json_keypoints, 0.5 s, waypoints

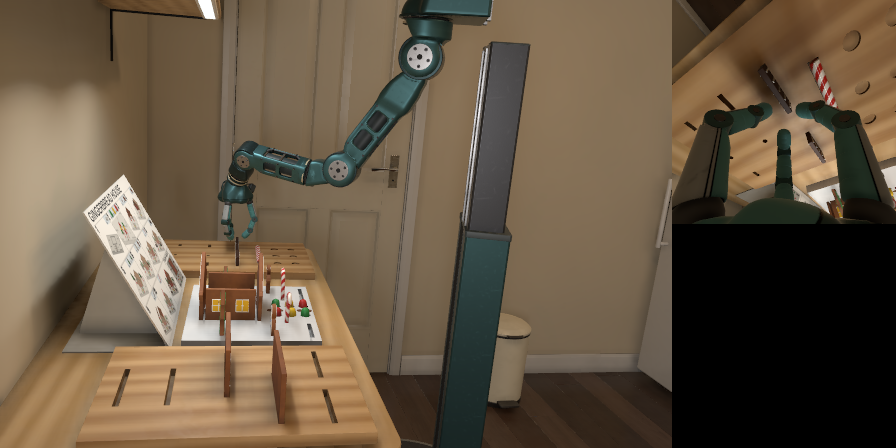R 564 -88 73, -4 2 -100, -72 69 4, 33, tips 0 -25 152, 22 13 153, -22 12 152. Base. Camera 64 1557 513, 12 -97 -22, -99 -14 7
{"arm": {"points": [568.7, -89.8, 192.9, 583.1, -106.4, 71.9, 544.6, -69.6, 74.0], "thumb": [0.0, -24.9, 152.3], "index": [21.7, 12.5, 152.6], "middle": [-21.6, 12.5, 152.2]}, "base": [0.0, 0.0, 0.000]}

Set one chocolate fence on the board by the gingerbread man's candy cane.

{"arm": {"points": [569.4, -93.6, 191.2, 585.1, -112.9, 70.9, 545.5, -77.4, 71.8], "thumb": [0.0, -25.0, 152.3], "index": [22.1, 12.6, 152.3], "middle": [-21.6, 12.6, 152.2]}}
